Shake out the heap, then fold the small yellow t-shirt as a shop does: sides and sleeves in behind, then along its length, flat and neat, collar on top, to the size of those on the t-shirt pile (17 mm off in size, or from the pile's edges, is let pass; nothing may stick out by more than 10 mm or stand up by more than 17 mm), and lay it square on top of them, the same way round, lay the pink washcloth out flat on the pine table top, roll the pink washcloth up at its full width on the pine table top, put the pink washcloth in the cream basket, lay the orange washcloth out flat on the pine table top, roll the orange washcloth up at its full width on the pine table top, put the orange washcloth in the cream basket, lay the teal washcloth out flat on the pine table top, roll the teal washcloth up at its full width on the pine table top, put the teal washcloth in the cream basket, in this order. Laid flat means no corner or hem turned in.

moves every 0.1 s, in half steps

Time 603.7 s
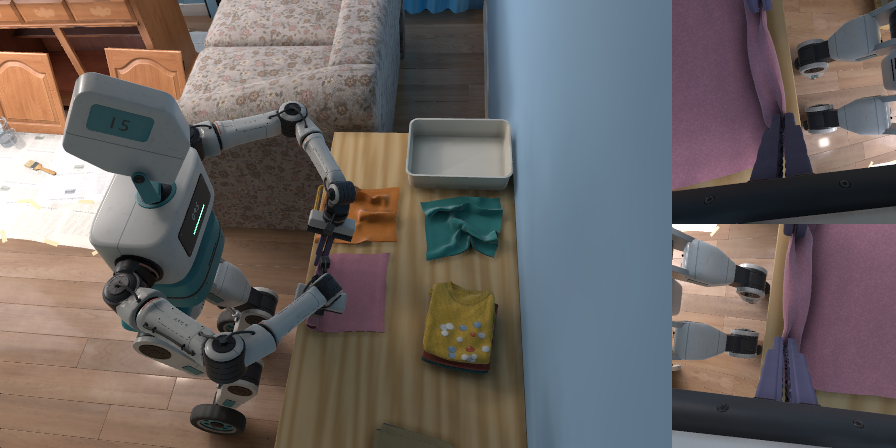C553 R442868454473591531594532487004e411783381 L445868491465591477407467512004e433798573

R512498499505502528500 L512498499503498528500
R515500497503502522500 L516498498502500520500
R520502498500500507500 L522502497502502506500
R526502499496498491500 L527504496501502492500
R529502496492498479500 L529504496502502479500
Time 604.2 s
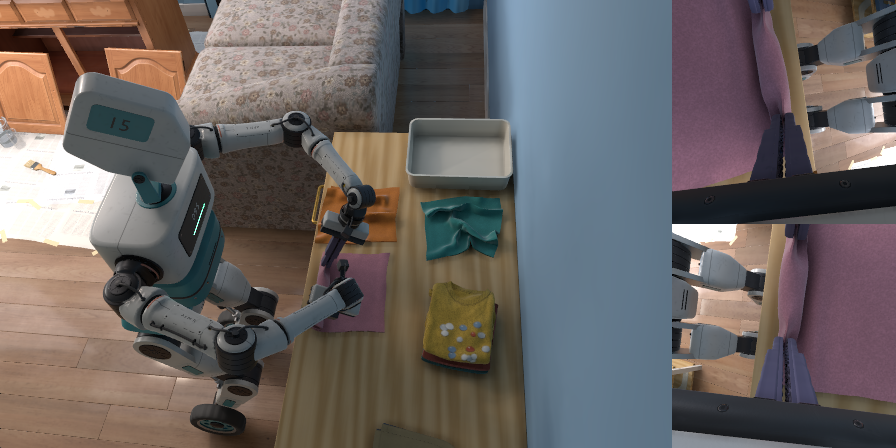C553 R447868453464587532590542488004e415788387 L451868490455587479411457512004e436800564

R528506495491498474500e495470493 L528506497502502472500
R525508494491498470500e491466487 L525508497501500467500
R522508497491498467500 L520508498500500466500
R513506498492500469500 L514506500500500468500
R509504499493500473500 L509506499499500474500
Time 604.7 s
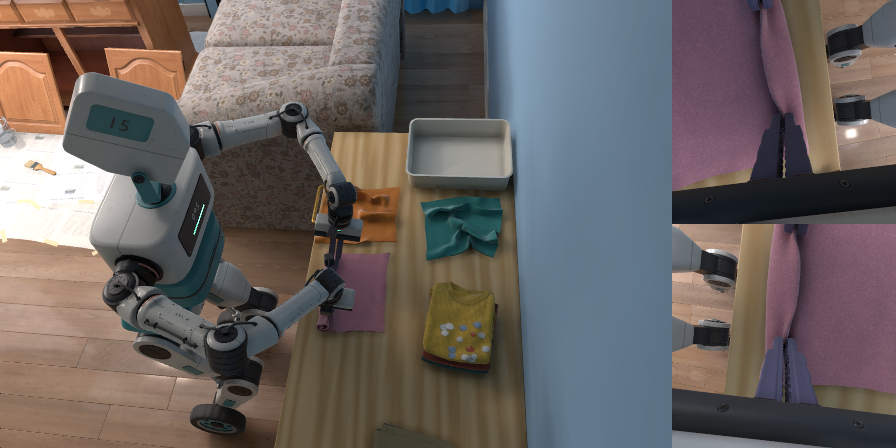C553 R453870452489596524598514487004e413780384 L456870490482596479402485513004e434796570

R507504500495500479500 L506506498499500478500
R504504499497500485500 L504504499498500484500
R502502499500500493500
hold
hold
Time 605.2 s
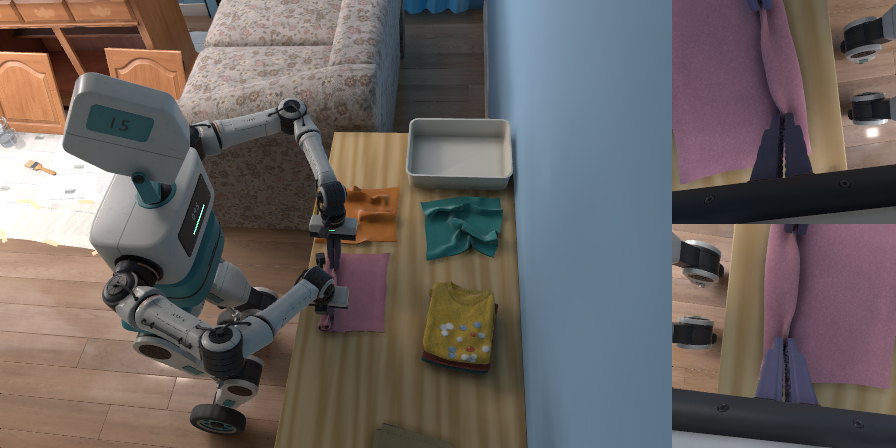C553 R453870452498597523599505487004e411777382 L457870490491597478401494513004e433795573

hold
R504500499499500498518 L503500500500502497518
R509500499499500496500 L507500500501502494500
R512500499 L512498499501500494500
R510500500500500497500 L512498499499500496500
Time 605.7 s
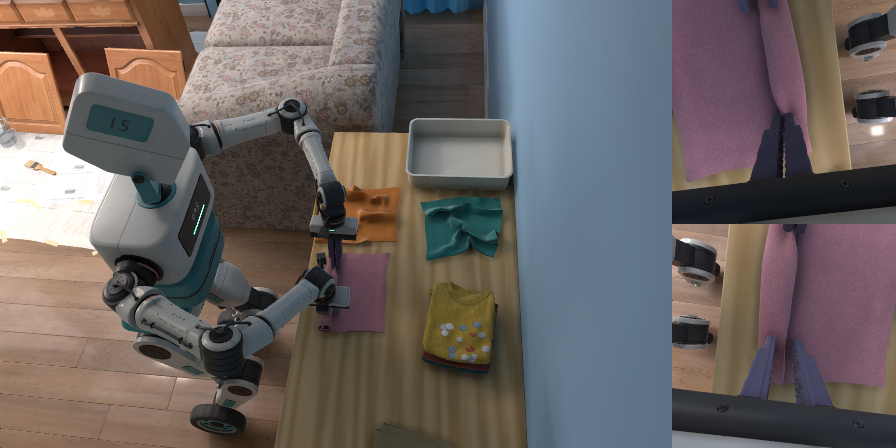C553 R455870452500597523599503487022e411777382 L458870490494598479401497513010e433795573

R506498501499500498500
hold
hold
hold
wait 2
R500494500500500497518 L500492500500500497518
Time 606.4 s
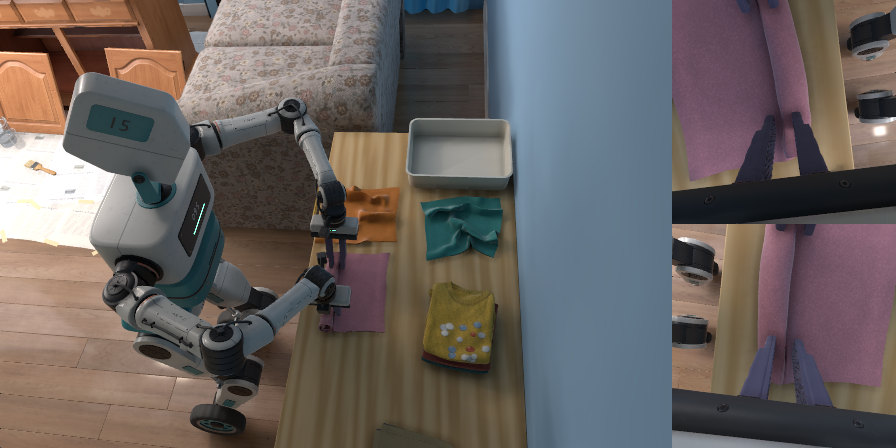C553 R456869452501598522599502487022e411777382 L459870490495597478401498514022e433795573

R502484499501500494500 L500482500500500493500
R500476500499500491500 L500476500499500491500
R497474500498500487500 L498474501498500487500e494478516
R494480499499500481500 L496480501497500482500
R493488500498500477500 L493488500498500477500
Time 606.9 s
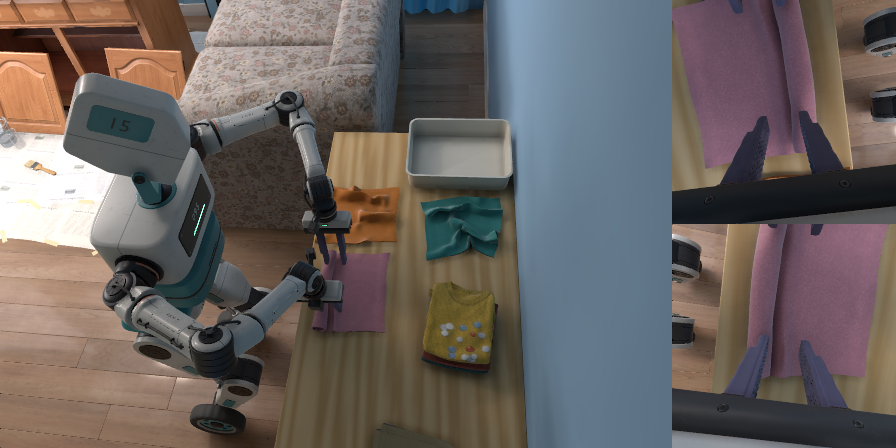C553 R455864452514597521598489487040e408772379 L458864490508597477402511513040e432791577

R486494500496500473500 L487494502497500472500
R480496502495500469500 L481496504496500471500
R473496504496500471500e489476495 L474496501496500471500
R472498505497500475500 L472498503496500473500
R475498503496500481500 L475500503496500481500
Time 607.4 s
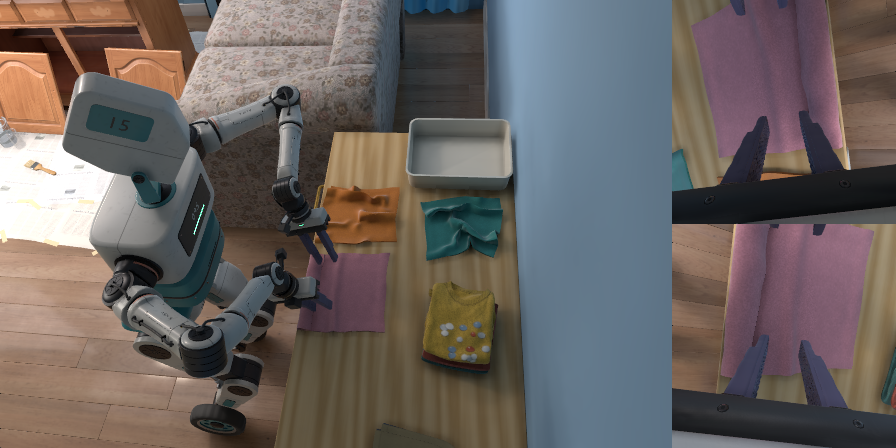C553 R449863453538591518592464488040e405766377 L452863490533591473408537512040e429790582

R482498503498500487500 L481500504498500487500
R493500500500500493500
hold
L500500500
hold
R498500501
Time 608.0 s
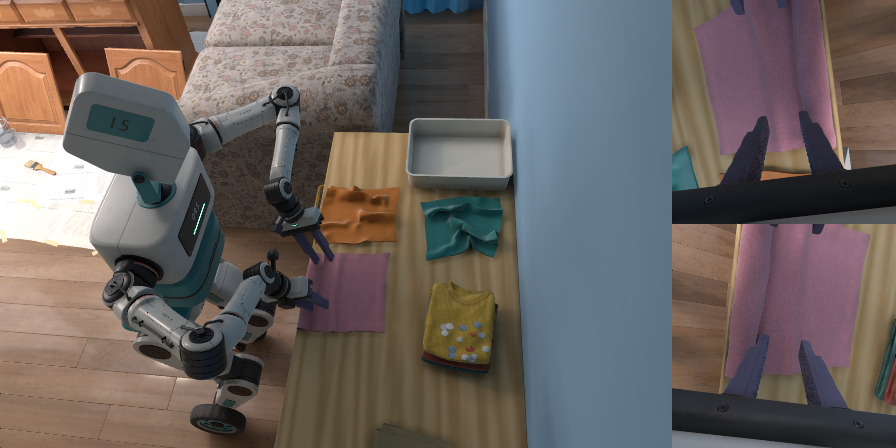C553 R447863453542589517590459488040e405767376 L450863491536589473409541512040e428791584

hold
R496500501500500500496 L497500500500500500496
R489500498 L491500501500500497500
R480500497499500498500 L482500506
R472500498499500496506 L477502509500500497506
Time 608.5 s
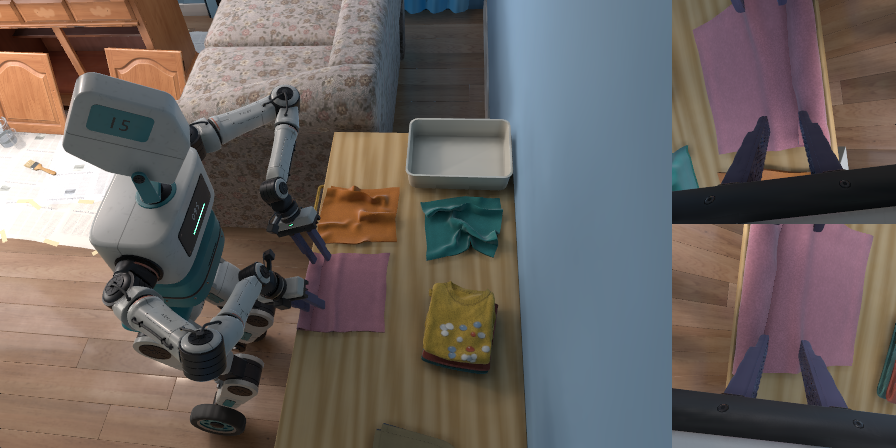C553 R444863453543589517590458488037e404768376 L448862491538588473410542512036e428792584

R466502497499500496500 L474504509500500497500
R465504496499500496500e498504501 L471506508499500496500
R468506496498502497500 L473506510501500494500
R472508498498502497500 L477508509501498494500
R476510497499500496500 L481510504499498496500
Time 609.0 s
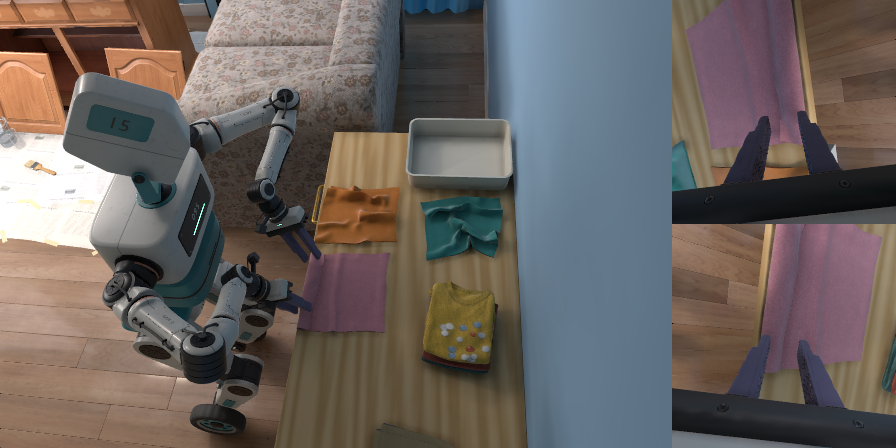C553 R435864452547587515588454488036e404770375 L441864494542587473412546512036e427794585

R480510497499500496500 L483510504499500496500
R487512499498500497500 L488512504502500496500
R491514501498500497500 L492514503502500496500
R496520501499500496500 L496518501
R496524501 L497524500499500498500
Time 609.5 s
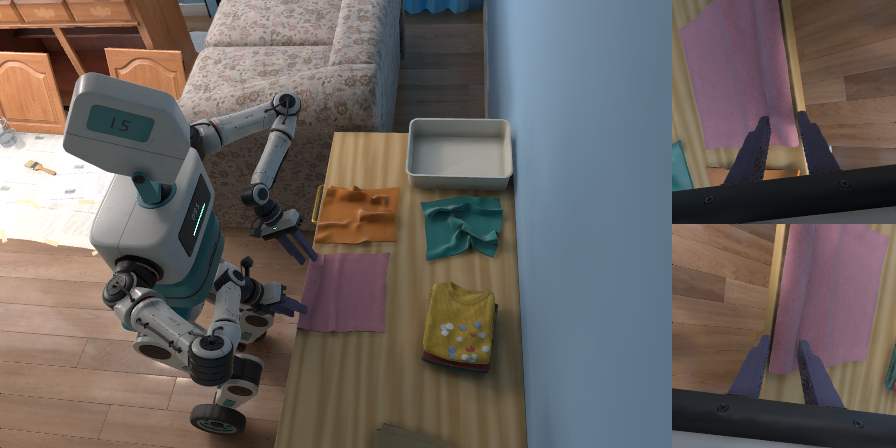C553 R432868452550585515586451488036e406775376 L438868494545585473414549512036e427798584

R497524500499500498500 L497524500499500498500e499512496
R500518500 L500518500
R500512500e500520497 L500512500
L500506500
hold
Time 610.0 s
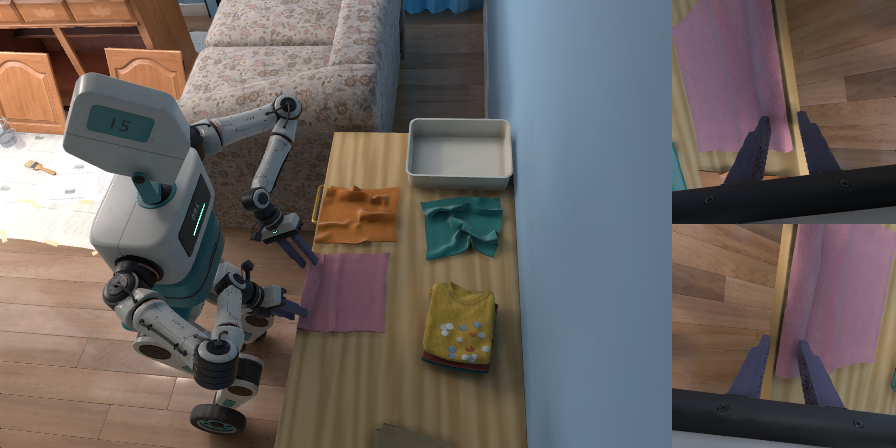C553 R432872452551585514586450488036e407780376 L438872494545585473414550512036e427801584

hold
hold
R500502500500500500489 L501502502500500497489
R502504499
L498504501
R500502500
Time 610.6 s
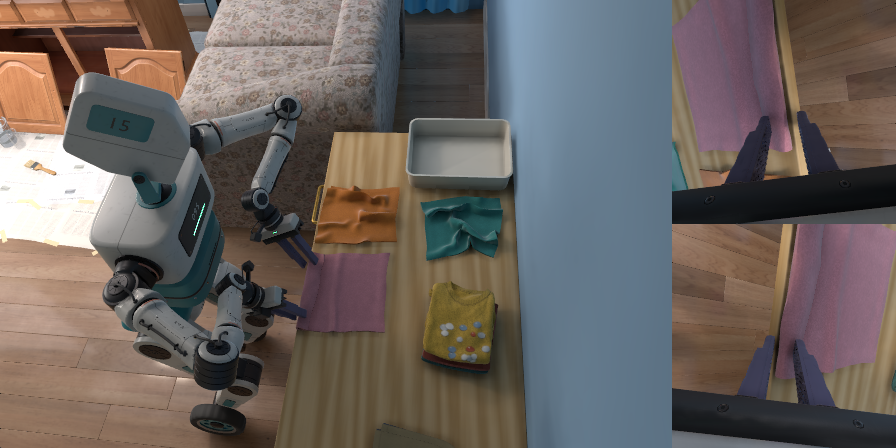C553 R432872452551585514586450488025e407780376 L438873495546584473415551512026e427801584

R500502500
hold
hold
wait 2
R500500500500500497490 L500502500500500500490
R501502502
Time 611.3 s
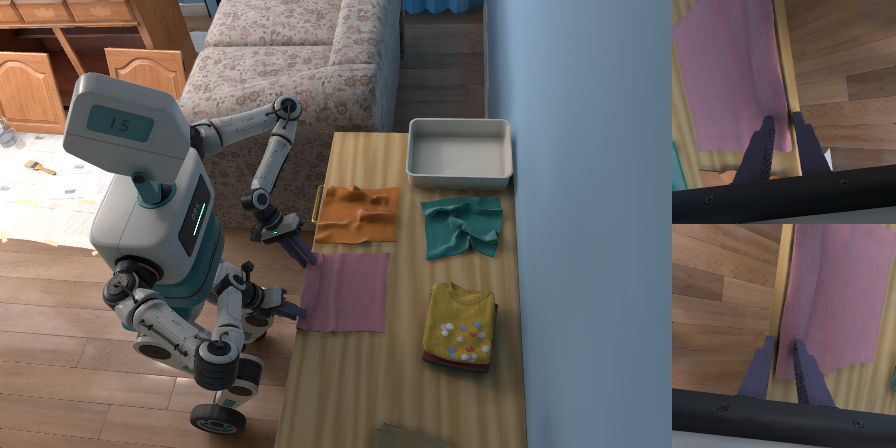C553 R432873452552584514586450488025e407781376 L438873495546584473415551512025e427801584

L499504498500500503500
R500502500
hold
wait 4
R500500500500500500495 L501502502500498500495
R500502500
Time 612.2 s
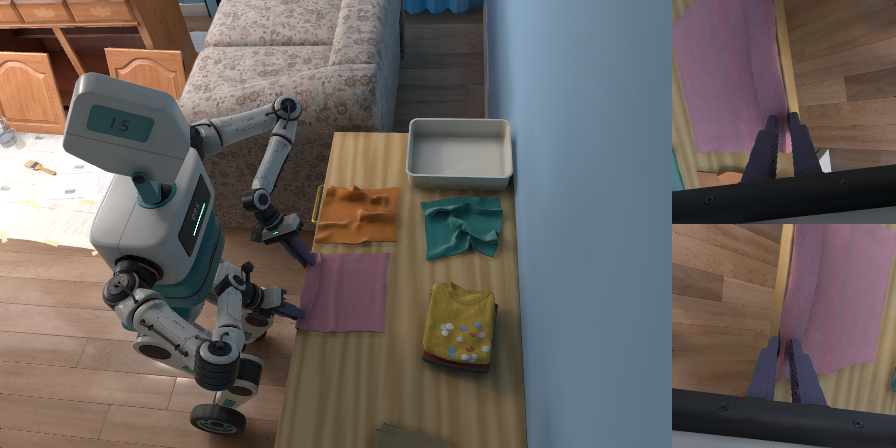C553 R432873452552584514585449488015e408782376 L438873494545585473414550512015e427801584

R500502500498500501500
hold
hold
R502502499501500502497 L500500500499500498497
hold
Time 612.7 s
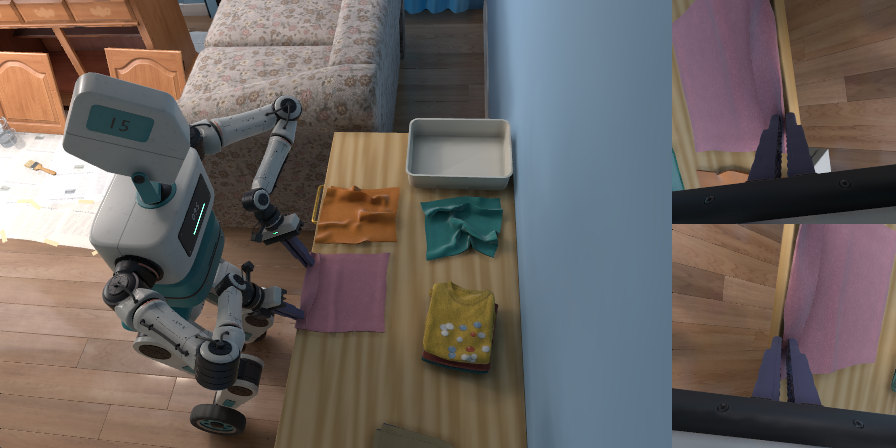C553 R432873452551585514586450489008e408781376 L438873495546585473414550511007e427802584

R500502500500500500497 L500502500500500500497
hold
hold
R497504500501500509500 L500500500502500506500
R497502500502500516500 L500498500502502513500
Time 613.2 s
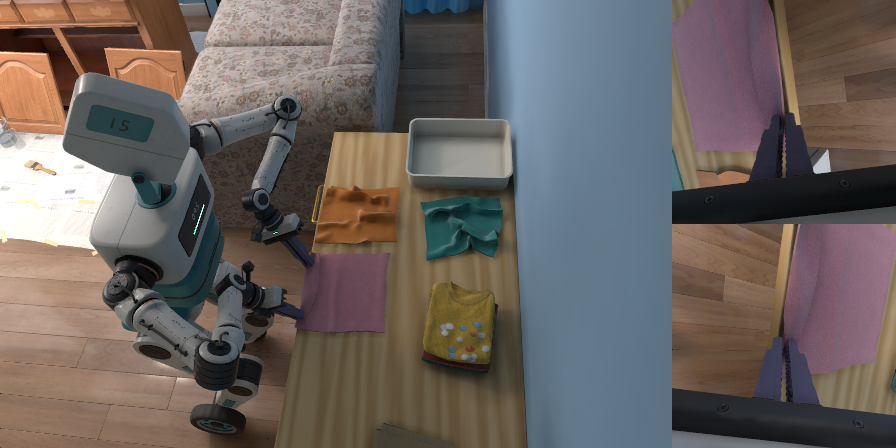C553 R432873452550585514586451489006e407781376 L438873495545585473413549511005e427801584

R497498500503500522505 L498494501502502520505
R497494500505500528500 L498488501501500526500
R496490498506500533500e484454494 L500486500502500530500
R499488498507500534505e486454498 L500486500502502533500
R502488499507500534500 L501486502503502535500
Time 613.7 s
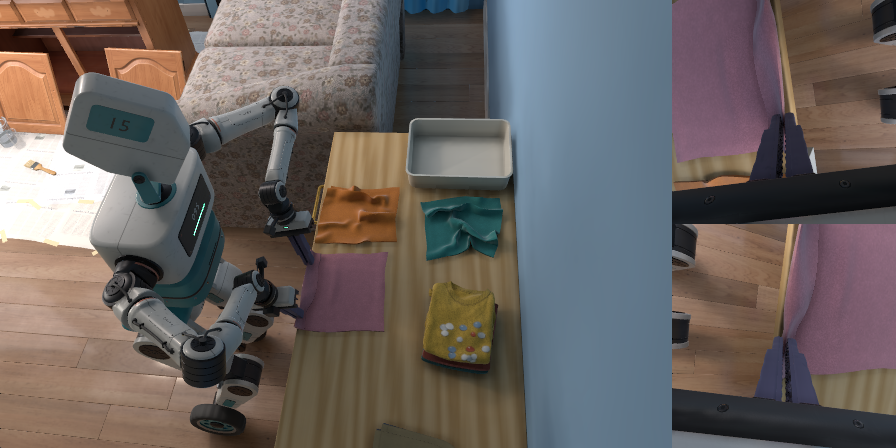C553 R432871452527594519596475487005e403770374 L438870495522594475404526513005e427794586

R502488499507500534500 L501488502503500535500
R503488498507500534500 L503490500503500535500
R504488499506500533500 L503490500503500535500
R504492499507500534500 L504492499502500533500
R504494499507500534500 L504494499500498534500
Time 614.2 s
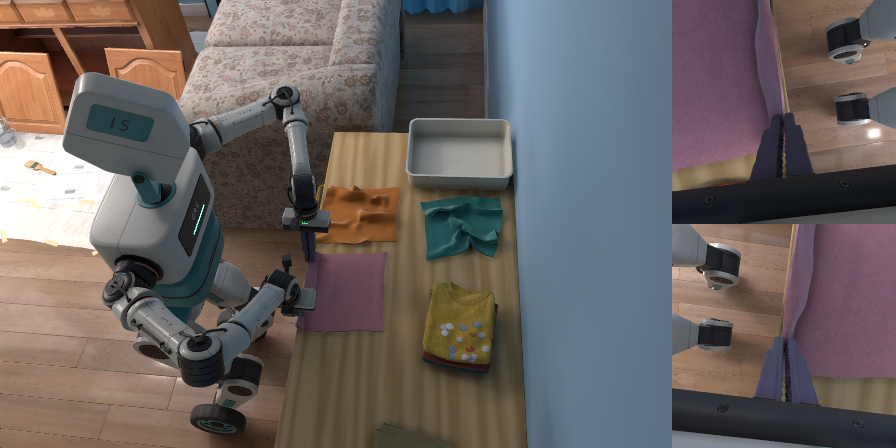C553 R433867451497597525599507486005e404771374 L439867495491597477401494513005e429792583

R503496498507500534500 L506496501501498536500
R504496499507500534500 L506496501502500533500e515508472
R508498497509502533500 L507496500502500533500
R508498497508502531500 L508498501502498533500
R510498497508502531500 L510498500500498534500
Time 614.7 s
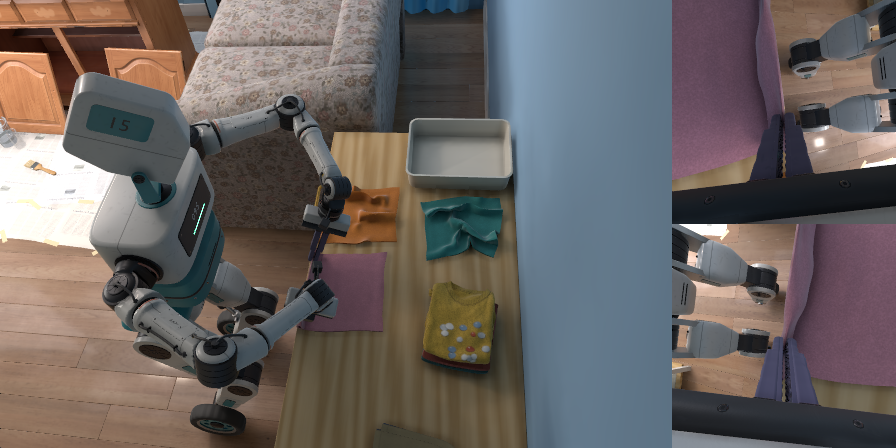C553 R435866451467588534591539487005e409780378 L441866495460589477408462512005e432795575

R510498497506502533500 L512498499502498533500
R510500497507502530500 L512498499500498532500
R509500496507502527500 L510500500501498526500
R508500497505502521500 L508500501500498520500
R506500498503500515500 L506500501500498514500
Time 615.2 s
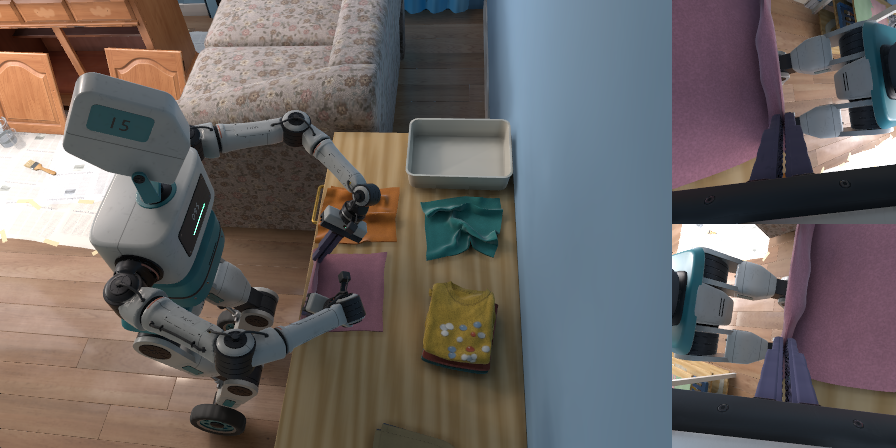C553 R438866451446574540577562489004e414790386 L444865494438574476422438510005e435801565

R502502499500500507500
L501500502501500502500
R499500498
hold
hold
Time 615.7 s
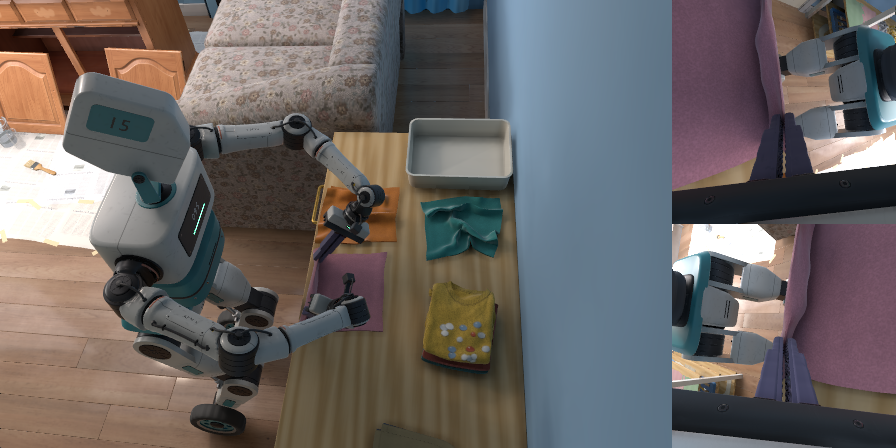C553 R438866451444572541575565490004e415791388 L444865494435572476424436510005e436802563

R505500497 L506502501
R511498495499498498500 L511502502502502499500
R517502496498498497500 L516504501503504498500
R519506496495498496500 L519506499
R521510495494496495500 L523510498504502495500
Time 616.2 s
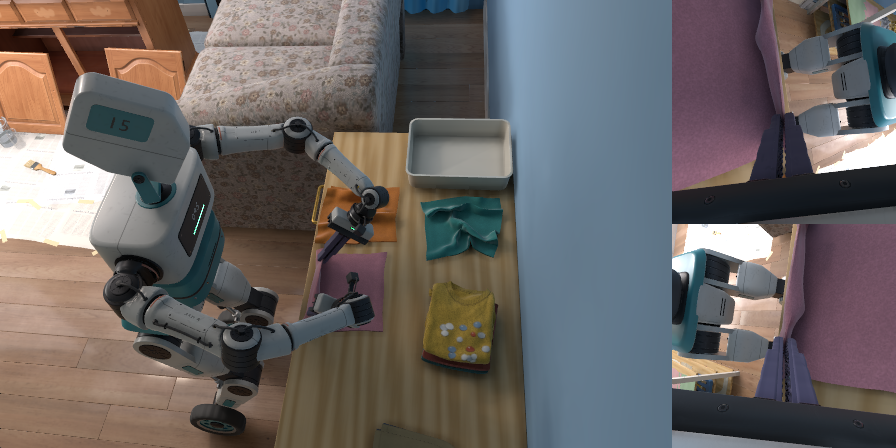C553 R442866450445574539577563490004e416791390 L448866494436573477424436510005e437802559

R524512495494496492500e508494519 L524514500505504489500
R524516495492496481500e503478505 L523516498503504480500
R522518497489496471500 L520518498503504470500
R518516497488496467500 L519516499502504464500
R515512497490498465500 L514512500500502463500
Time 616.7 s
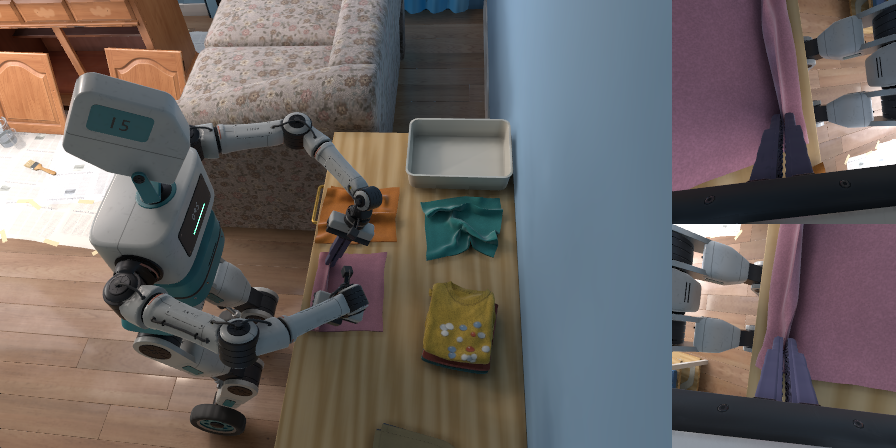C553 R447871450461587530589544488004e416786390 L453871493454587481411455512005e437799561

R508508497492498464500 L509508499499502464500e489474547
R503504498492498464500 L504504499499502464500e488472545
R504500499494500467500 L503502500498500467500
R503500500495500472500 L503502500498500470500
R502502499497500478500 L503502500498500477500
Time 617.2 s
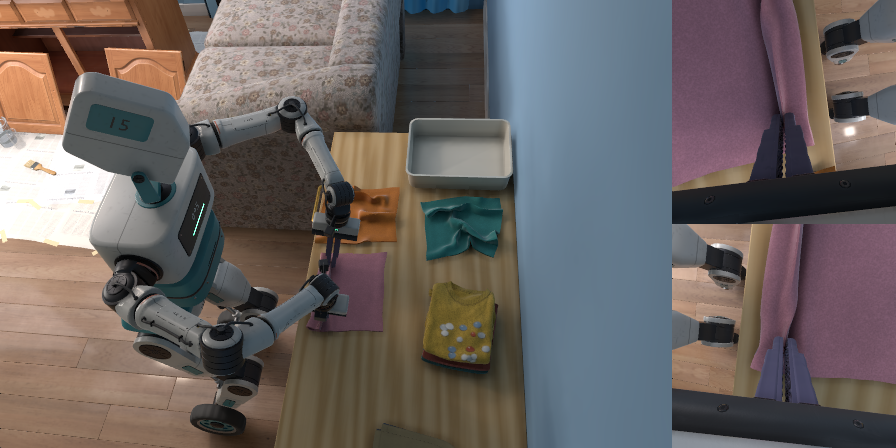C553 R448871449487596524598516487004e411776382 L454871493482596480402484513005e434793572

R500500500498500484500 L503500500498500484500
R500500500499500491500 L502500499499500491500
hold
R502500499500500500505
hold
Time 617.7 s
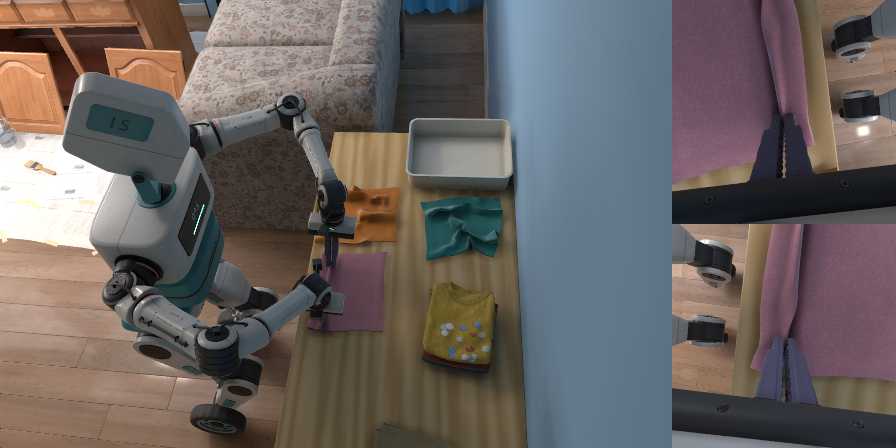C553 R448871449493597524599511487004e410774381 L454871493487597479401489513005e433792574

hold
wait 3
R504500499499500496519 L503500500500500497518
R507498500497500492500 L507500500500500493500
R510498500497498492500 L512498499499500491500
R508498501500498493500 L510498500500500493500
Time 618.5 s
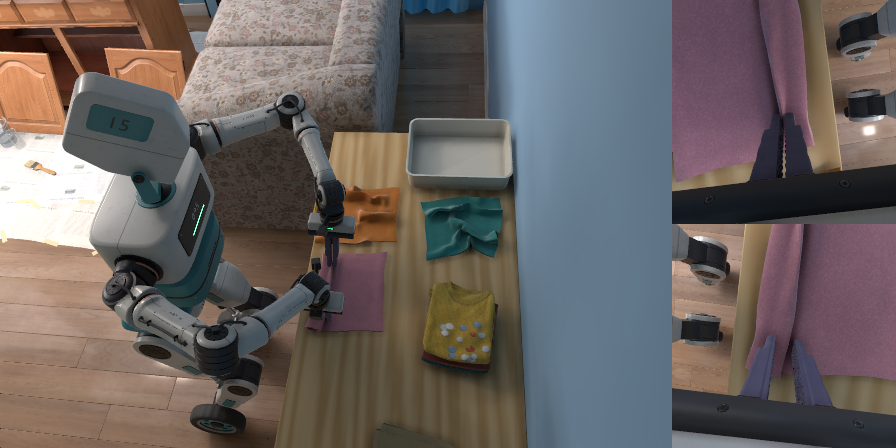C553 R449871449496597523599507487023e410773381 L455871492490597479401493514011e433792575

hold
L502500499
hold
hold
R500500500
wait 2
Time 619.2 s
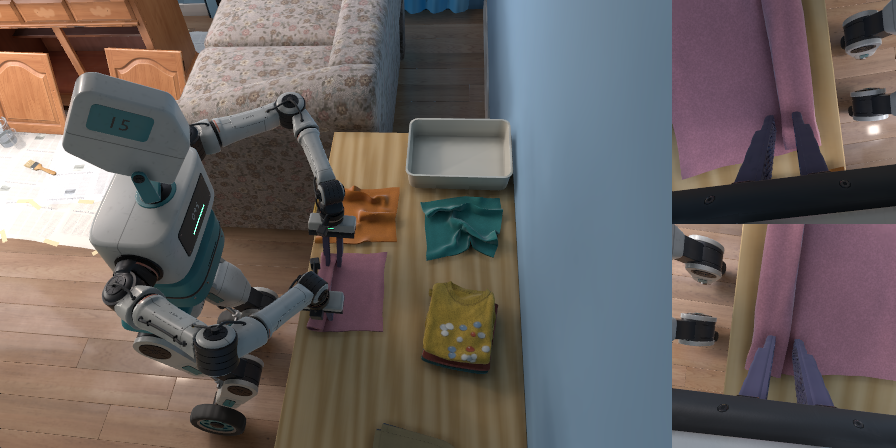C553 R450871449498597523599505487023e409773380 L456871492492597479401495513023e433791575

R502494499498502497515 L500494500498500497515
R503486500498502494500 L500486500498500494500
R501480502499500491500 L502478499497500490500
R502478499498500487500 L502476499498500487500
R499478498497500482500 L498478501497500482500
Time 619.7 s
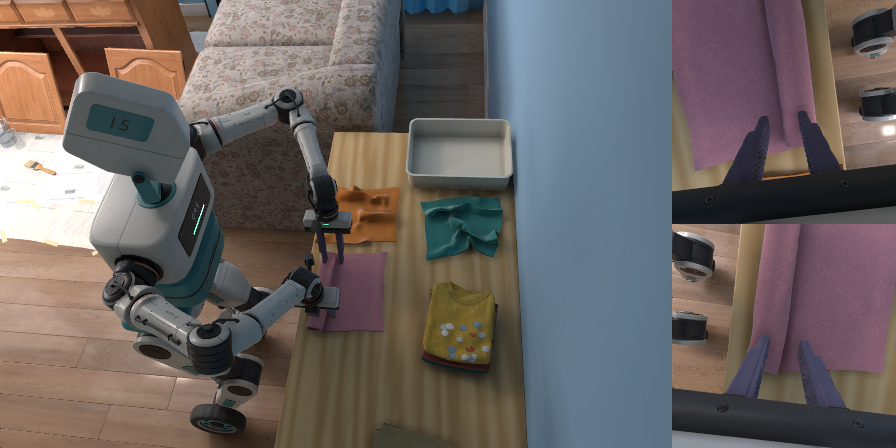C553 R451866449507598521599496487038e408769379 L456866492501597477401504514038e432789577

R497480500497500478500 L496480501497498478500
R492484503496500473500e482476488 L490484500496498473500e488482521
R485488503496500471500e482488486 L486488500496500471500
R481490504497500472500e486494488 L482490498497500472500
R479492505497500475500 L480492500497500475500
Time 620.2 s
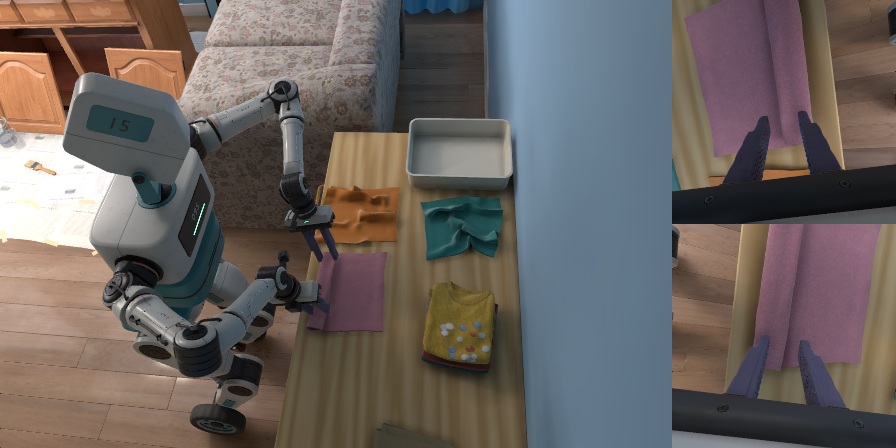C553 R447862450531593518595471487038e403764376 L453862492526593474405530512038e429786583

R482496506499500481500 L481496501499500481500
R486498505498500487500 L484498502498500487500
R491500501498500494500
hold
hold
